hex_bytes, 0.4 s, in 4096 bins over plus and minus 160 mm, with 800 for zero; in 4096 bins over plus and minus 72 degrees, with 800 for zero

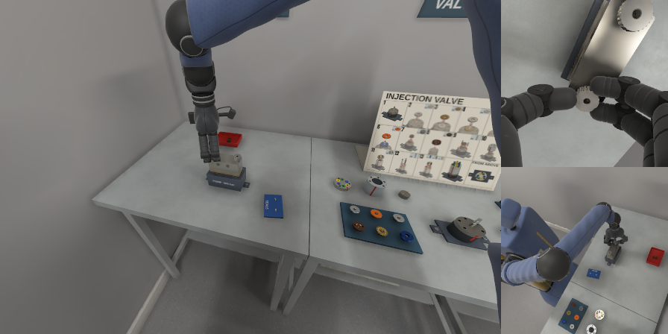R -128 365 492, 0 100 0, 13 0 -99, 12, tips 0 -19 158, 15 15 159, -15 17 159. Base. Head 3 40. Camera 480, 0 65 76, 100 0 0

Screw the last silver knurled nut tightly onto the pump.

80B8057FE7FD7FFCA8FFF8007FC80E800800800800800800800800800800800
